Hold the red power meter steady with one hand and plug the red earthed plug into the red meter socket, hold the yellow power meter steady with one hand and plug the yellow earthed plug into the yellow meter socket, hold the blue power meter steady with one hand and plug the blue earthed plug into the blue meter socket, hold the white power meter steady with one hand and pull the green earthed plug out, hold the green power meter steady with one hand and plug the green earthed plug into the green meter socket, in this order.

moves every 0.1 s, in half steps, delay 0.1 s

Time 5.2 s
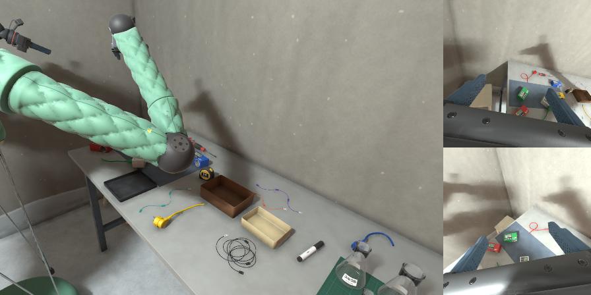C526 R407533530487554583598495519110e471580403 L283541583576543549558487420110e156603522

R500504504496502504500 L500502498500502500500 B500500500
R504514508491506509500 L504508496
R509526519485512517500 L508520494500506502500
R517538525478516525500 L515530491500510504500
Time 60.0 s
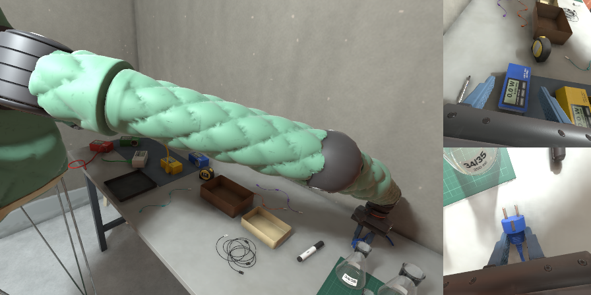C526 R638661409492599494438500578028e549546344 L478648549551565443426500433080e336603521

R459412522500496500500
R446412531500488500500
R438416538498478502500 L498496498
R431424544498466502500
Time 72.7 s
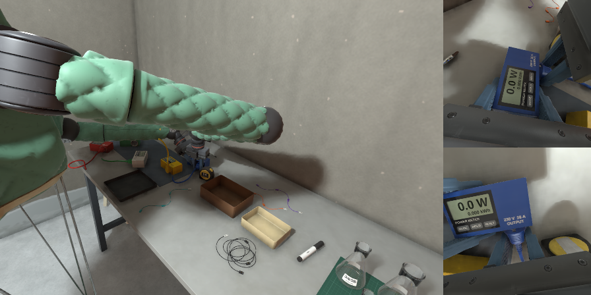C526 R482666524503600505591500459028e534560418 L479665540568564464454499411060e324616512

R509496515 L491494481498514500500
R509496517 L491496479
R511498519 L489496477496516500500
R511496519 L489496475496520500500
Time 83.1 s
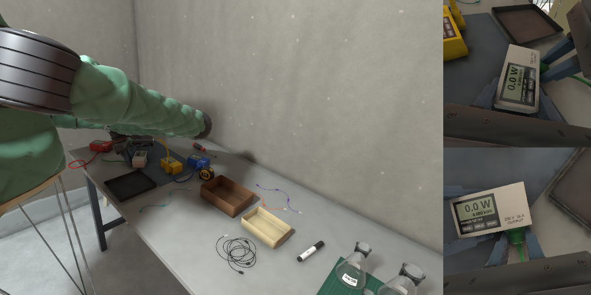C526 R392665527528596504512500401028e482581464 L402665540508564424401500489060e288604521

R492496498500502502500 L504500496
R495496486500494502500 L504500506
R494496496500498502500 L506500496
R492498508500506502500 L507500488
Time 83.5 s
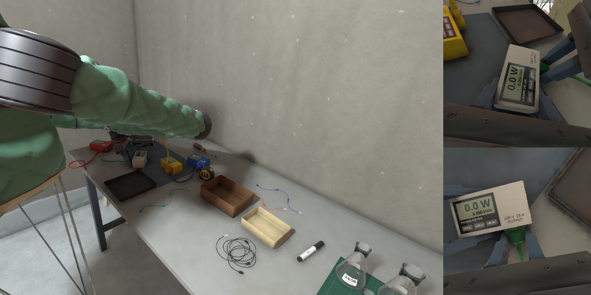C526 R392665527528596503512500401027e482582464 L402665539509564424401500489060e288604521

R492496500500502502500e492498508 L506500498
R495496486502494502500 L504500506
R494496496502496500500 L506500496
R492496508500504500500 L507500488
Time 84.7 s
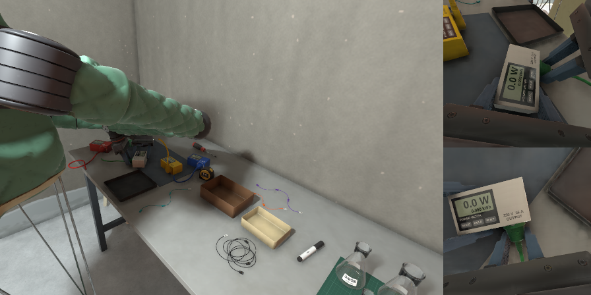C526 R391665527528596504512500401026e482581465 L402665540509564424401500488060e288605521

R492496500500502500500 L504500498
R497494486500494502500 L506500506
R496496496500498502500 L506500496
R494496508500506502500 L505500488
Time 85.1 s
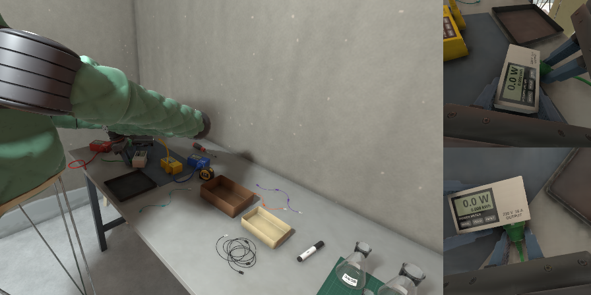C526 R391665527528596503512500401026e481581465 L402665540509564424401500488060e288605521

R492496500500502502500 L504500498
R497494486502494500500 L504500506
R496496494502498500500 L504500496
R494496508500506502500 L505500488
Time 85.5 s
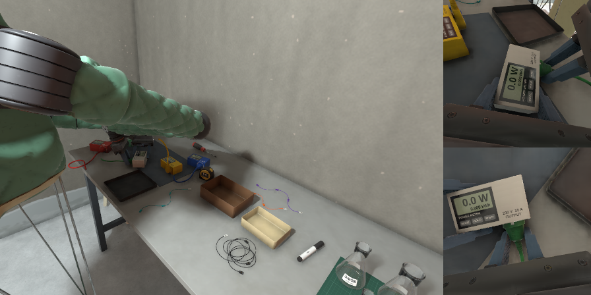C526 R390665527528596504512501401026e481582465 L402665540509564424401500488060e288605521

R494494500500502502500 L504500496
R497494486500494500500 L504500506
R496496496500498500500 L504500496
R494496508500506500500 L505502488
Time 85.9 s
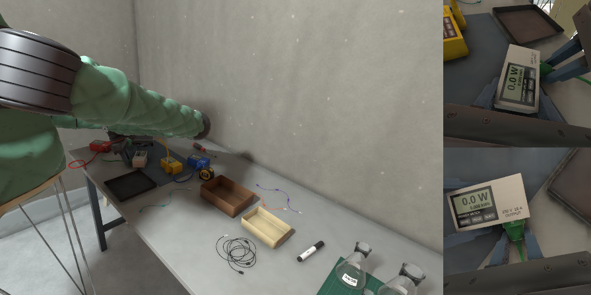C526 R390665527528596503512500401025e481582465 L402665540509564424401500488060e288605521

R494496500500500500500 L502500496
R499494486500492500500 L504500506
R499494488502496502500 L504500504
R496496498500504502500 L502502498
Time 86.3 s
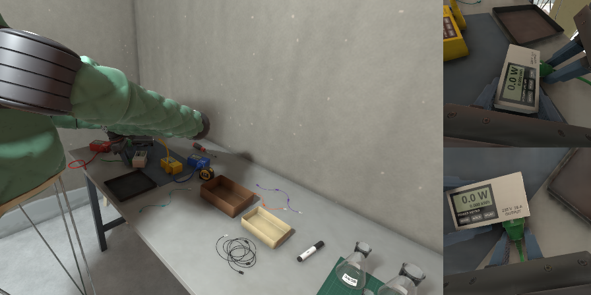C526 R389665527528596504513500401025e481582465 L402665540509564423401500488060e288605521

R494496500 L502502496
R496496500
hold
hold
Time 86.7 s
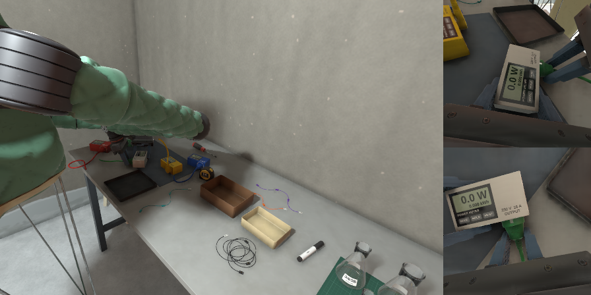C526 R389665527528596503510500400025e480582465 L402665540509564424401500489060e289605521

R496496498
R494496498
R490496497
R486496497 L502500496
R482494497 L502500496500498500500
R478494495
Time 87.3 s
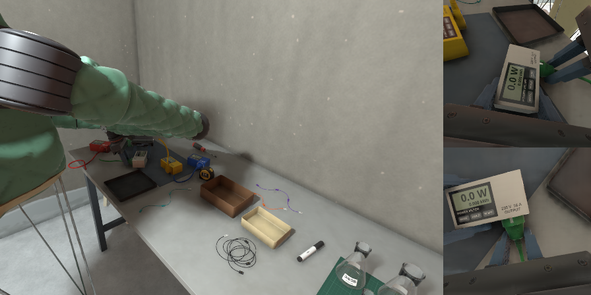C526 R388666527528596503510500401025e479583466 L402665540508564424401500490060e289604522

R478494495 L502500496500498500500
R480492495e479498513 L498500496500502500500
R480490495
R478486495 L498498498
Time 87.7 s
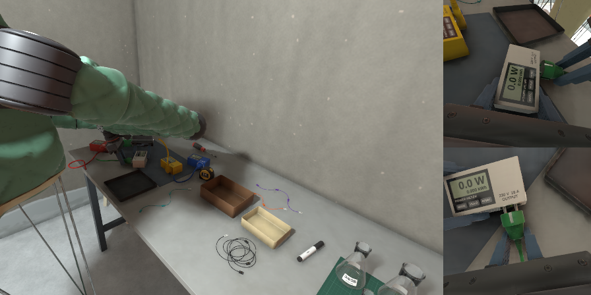C526 R383665527527596503510500401025e476582468 L402665539508564424401500490060e289604522

R482480497
R486476497
R492482498
hold
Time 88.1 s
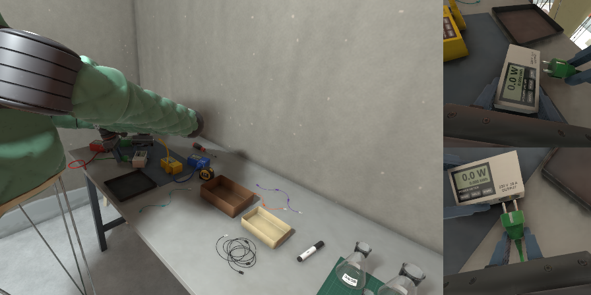C526 R379661526527596503510500401025e474581469 L402665539508564424401500490060e289604522

hold
hold
L498498496500502500510
hold
hold
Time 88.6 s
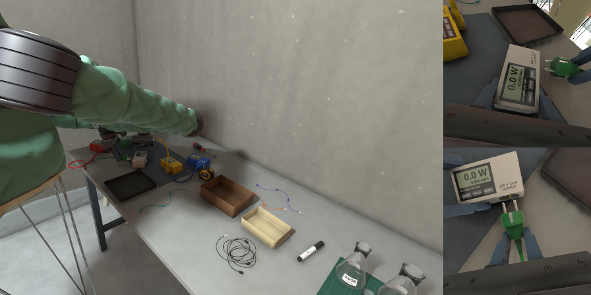C526 R379661526527596503510500401025e474581469 L402665539507564424400500491060e289604522

L500498498
R500496496
hold
hold
hold
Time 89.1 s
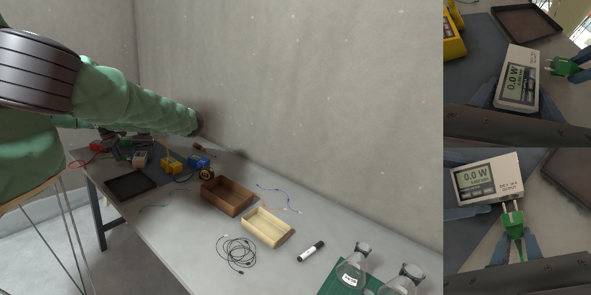C526 R379661526527596503510500401025e474581469 L402665540507564424400500491070e289604522

hold
hold
R500488498 L500486500
R500476500 L500472504
R502456506500496500500 L495452510500498500500
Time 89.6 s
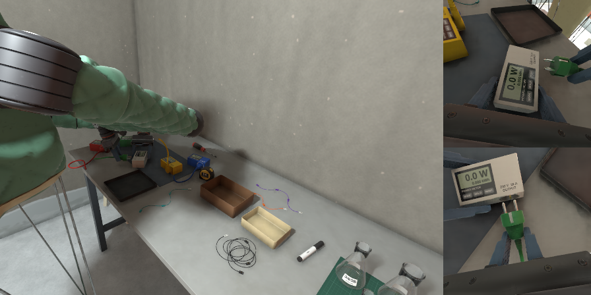C526 R379659526527596503510500401025e475580469 L402662540507564424400500491070e288603522

R503442512500492500500 L493434518500496500500
R503432520500482500500 L488416527500490500500
R504428526500472498500 L484406535500482500504
R504438532502462498500 L476414539500470500500
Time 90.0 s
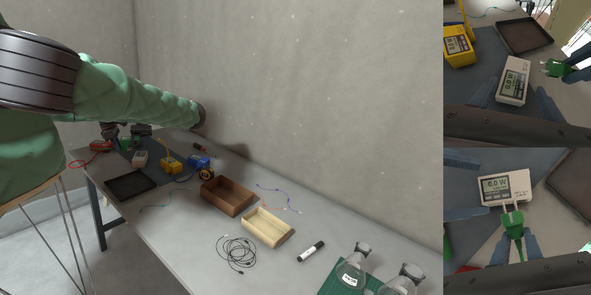C526 R380645531527596506524500403025e476572473 L399646546513564425402500483070e282597525

R504452534502454500500 L471424542500460500507
R506464538500450500500e507450514 L467440546500454500500
R508470541500448500500 L463450550500448500500
R505478542502448500500 L459464552500446500500
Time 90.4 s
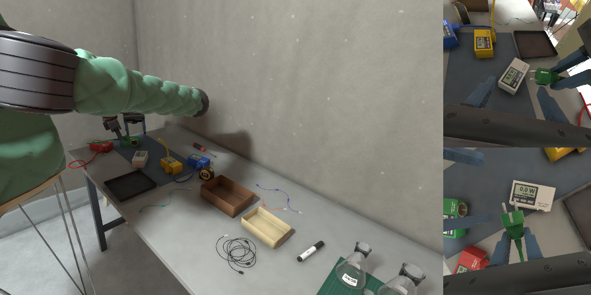C526 R381637540523596516557500418025e479560476 L392632557538565434413500451077e266593523

R505484542502448500500 L457472553500446498503
R505490542502448500500 L455482553500446498500
R505496542502448500500 L455492553500446500500
R505502542502448500500 L455502551500446500500
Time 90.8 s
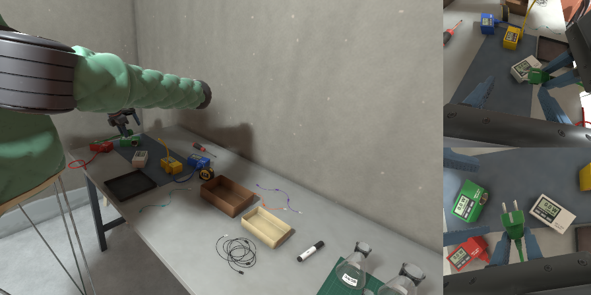C526 R381636550516596525584500446025e481554476 L382629569561564454439500420080e248589517

R505508542502448502500 L453510549500444500500
R502512536502450502500 L457520545500446500500
R504518534502448500500 L459528544500446500500
R502528532502448500500 L466538538500446500500
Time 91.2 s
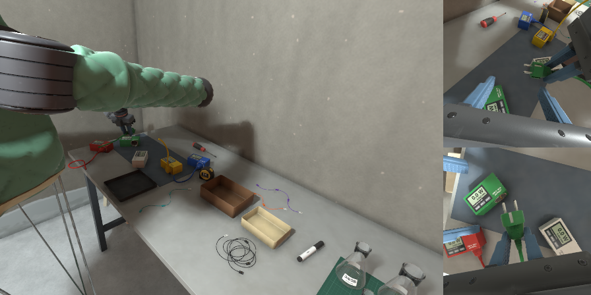C526 R382639559504596529599501483025e482553476 L372633580574564482476500403080e234587509

R502536528502452500500 L470544534502448500500
R501540522502462502500e484518505 L478546525502454500500
R501542516500472502500 L483544519502462500500
R501536510500482500500 L489534509500474500500
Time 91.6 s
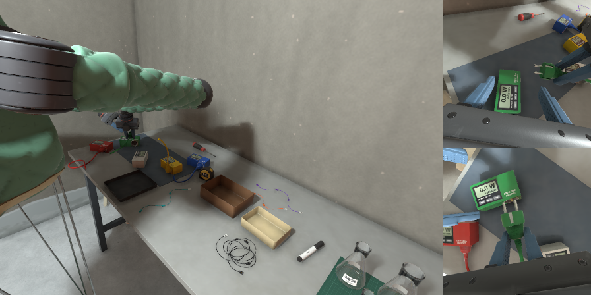C526 R382648565495595529599501512025e481555476 L367644587576564508511500401080e228587503

R502526504 L494524502500486500500
R502512500500498500500 L498510500502494500500
L502500498
hold
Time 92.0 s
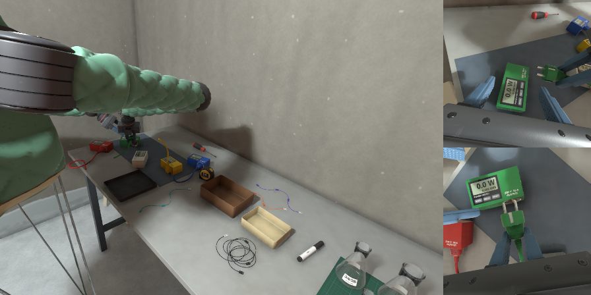C526 R382652566494595529599501516025e480557476 L366647587575564514517500402080e227587502

hold
R502504498502500500500 L502506498
R502512500 L504518498
R502524500 L506532498498500500500
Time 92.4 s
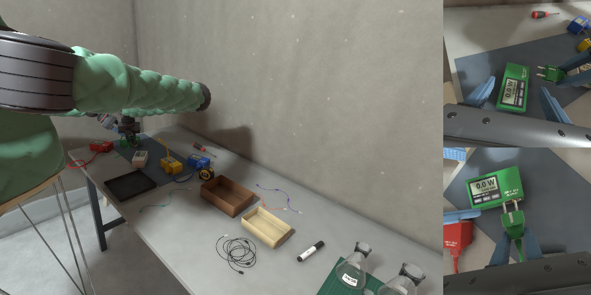C526 R382654566494595530599501516025e480558476 L366650587575564513517500401080e228589502

R502532500 L508542498
R500534500 L510546499
R500532498 L508544498
R500526498 L506536498
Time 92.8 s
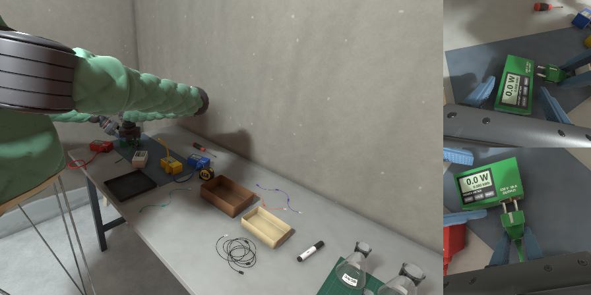C526 R382662566494595530599501516025e478563475 L368660588575564513517499401080e232594502

R500520498 L506526498
R500512498 L504516498
R500506498 L504508498
L502502498
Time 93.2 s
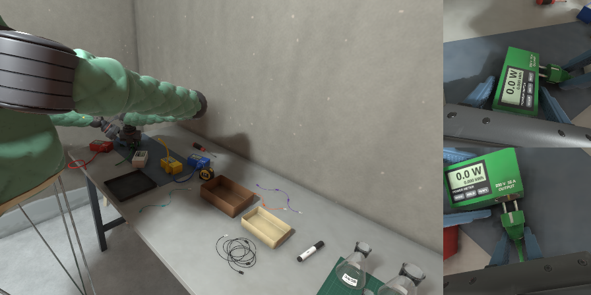C526 R382666567494595530599501516025e477565475 L369665588575564513517499401080e234597501

hold
L500496496500500502460
L500496496500500502460
L500496498500500500460
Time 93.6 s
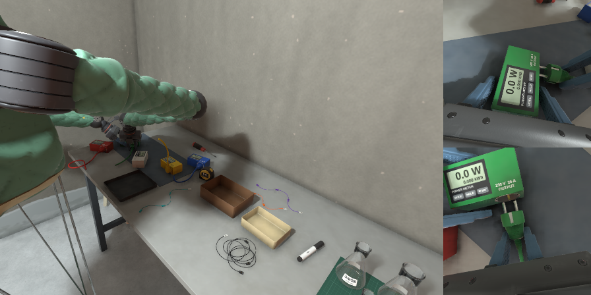C526 R382666567494595530599501516025e477565475 L369665588575565513517499401073e234596501

L500496498500500500460
L500496498502500500490
L500496498502500500490
L500496498500500500490
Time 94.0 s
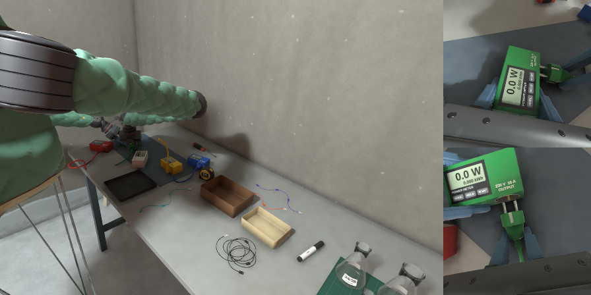C526 R382666567494595530599501516025e477565475 L369665588575565513517500401060e234596501

hold
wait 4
R500498502500500498500
R498498508500498498500
R495496514
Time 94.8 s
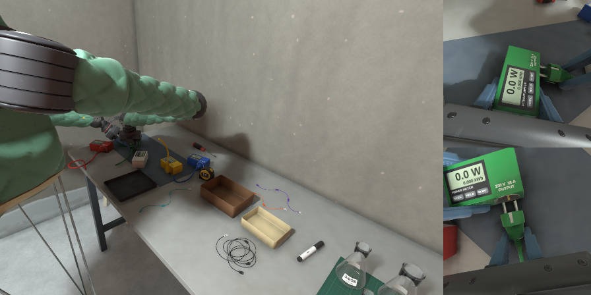C526 R382666567495595530599500516025e475565476 L369665588575565513517499401060e234597501

R497496516
R499498516
R497496514500500500500
R497496512
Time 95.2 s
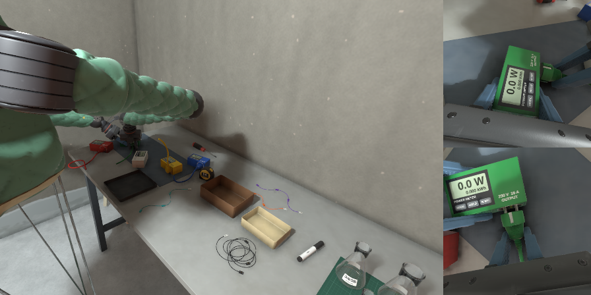C526 R381666571495595529599500517025e472566477 L369665588575565513517499401060e234596501

R499496510
R500496508
L502496496
R500496502
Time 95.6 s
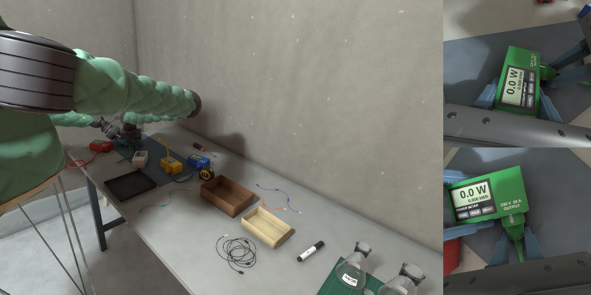C526 R381666574495595529599500517025e471566478 L369665588575565513518499402060e234596501

hold
hold
hold
R502496500
R502496504 L502496492500504500500
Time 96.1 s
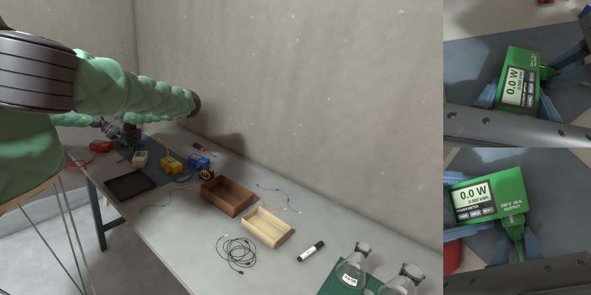C526 R381666574495596529599500517025e471566478 L369665588575565513518500402060e234596501

R500496506 L505496490500506500500
R500496508 L505496486500508500500
R499496512 L505496484500510500500
R497496512 L505496484500510500500
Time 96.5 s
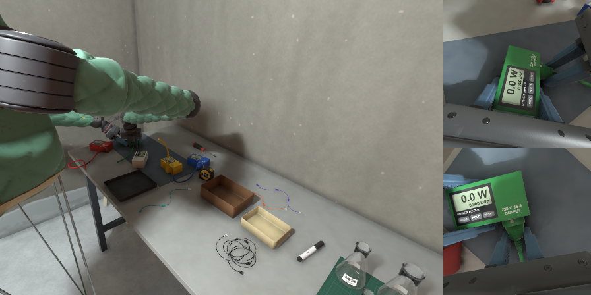C526 R381666575495596529599500517025e470566478 L369665588575565512516500401060e234596502

R499496512 L505496482500512500500
R499496516 L505496478498512498500
R499496518 L508498474496514498500
R499496520 L508498472496518500500
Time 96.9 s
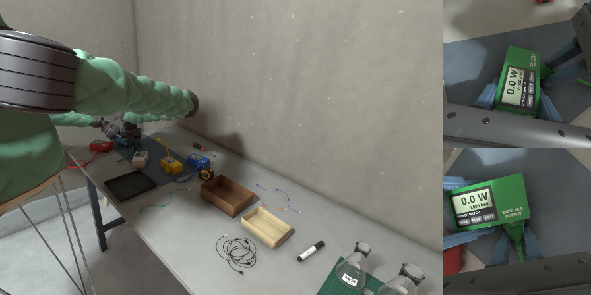C526 R380666576495596528599500517025e468566479 L368665588575565513516502401060e234596501

R499496520 L510498471
R501496518 L510498473496518498500
R501496518 L510498471
hold
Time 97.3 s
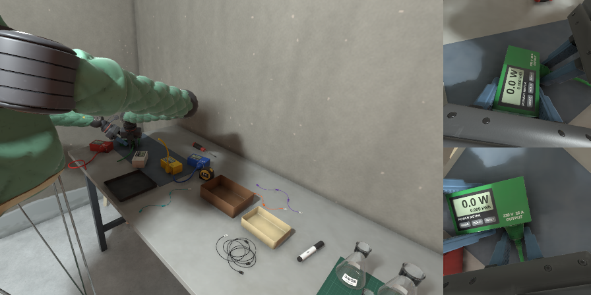C526 R380666577495596527599500517025e468566479 L368665588575565512514502401060e234596502

L510498469494516500500
hold
hold
R501498514 L510500473494516498500
R501498512 L510500475494512498500
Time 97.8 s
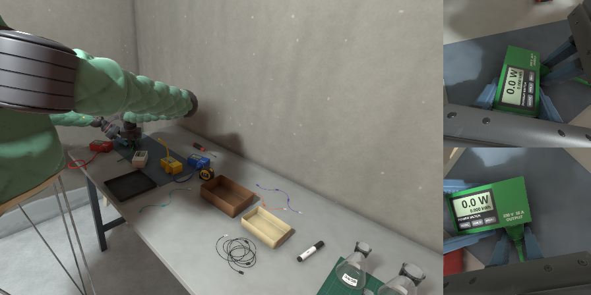C526 R380666577495596527599500517025e468566479 L368665588575565513514502401060e234596502

R502496508 L507498478494508498500
R502496504 L507498484494504498500
R502496502 L507498490496500500500
R502496498e488504503 L504496494498498500500
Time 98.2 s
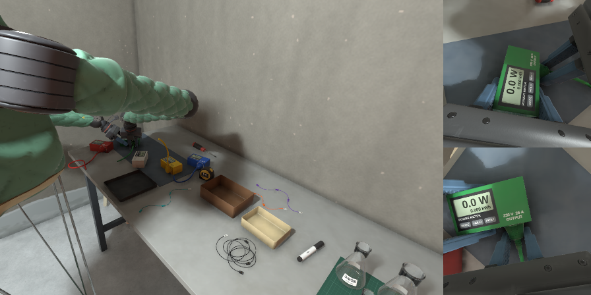C526 R380666577495596528598500517025e468566479 L369665588575565512516501401060e234596502

R502496496 L502496496498496500500
R500496494 L502496500498496500500
L500496500500496500500
hold
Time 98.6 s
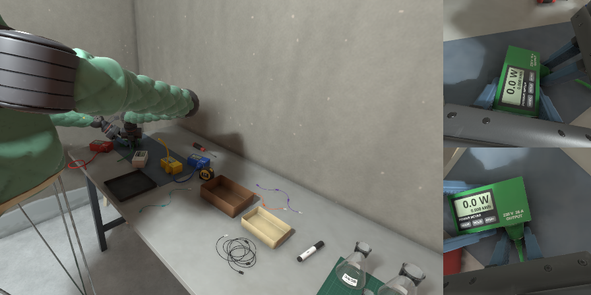C526 R381666577495595530598500517025e469565479 L369665588575565513517499402060e234596501

hold
R500498494500500500513 L500496500500498500510
hold
hold
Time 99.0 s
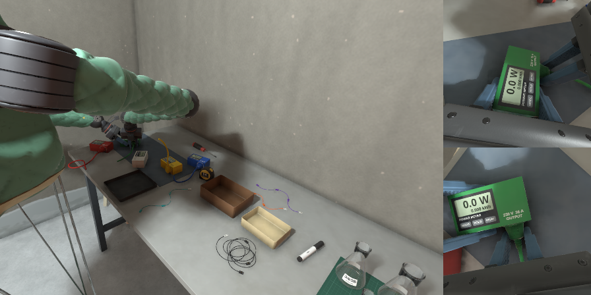C526 R381666577495595529598500517037e469565479 L369665588575565513518500402069e234596501

hold
L502496498500498500500
hold
hold
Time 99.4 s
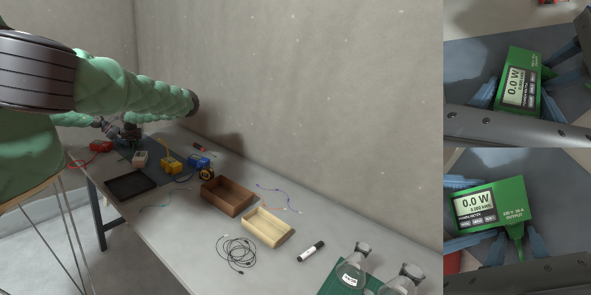C526 R381666576495595529598500517038e469565479 L369665588575565514519499402070e234596501

hold
R500488494 L498488496
R500478492 L496478496
R503464488 L494464496
R503454482 L490452495
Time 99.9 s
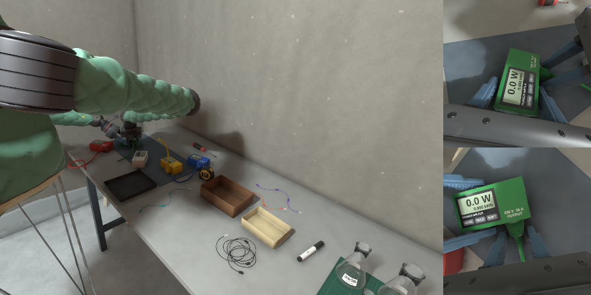C526 R381662575495595530598500517038e471563478 L368661588575565514519499402070e232594502

R505444478 L484440495
R508434474500500500513 L480430493500500500505
R510428467e526462498 L473426490
R513428459500500500531 L463426486500500500513
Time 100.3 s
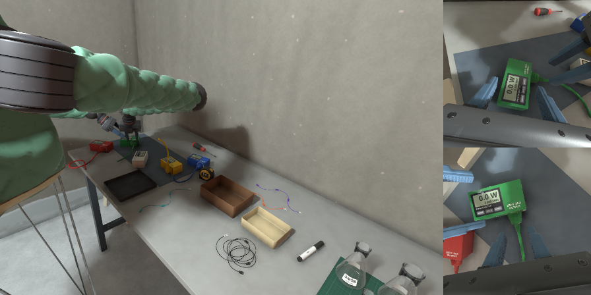C526 R382649570495595530598500517051e478555477 L364647587575565514519500402075e225586501

R515428451 L455426481
R517428447498500500520 L449426481500500500507
R517436449 L453432481
R515444455 L461442484
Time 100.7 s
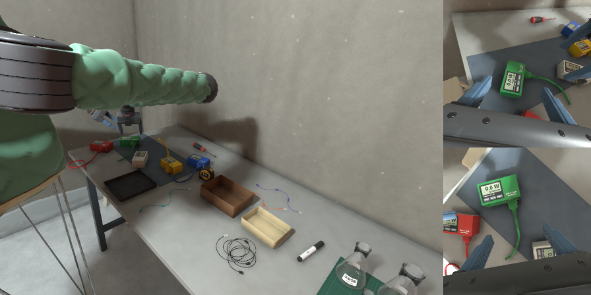C526 R385634560495595530598500517090e489546473 L353632583575565515519500402090e214574498

R512460467 L473458488
R507474480 L482474493
R505488490 L492488496
hold
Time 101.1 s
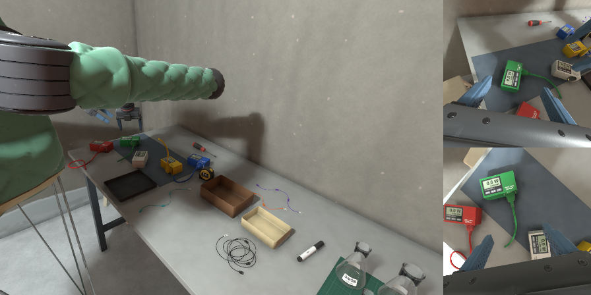C526 R387628555495596529598500517090e492543471 L349626582575565514519500402090e210568496

L500496496
R500496496
hold
hold
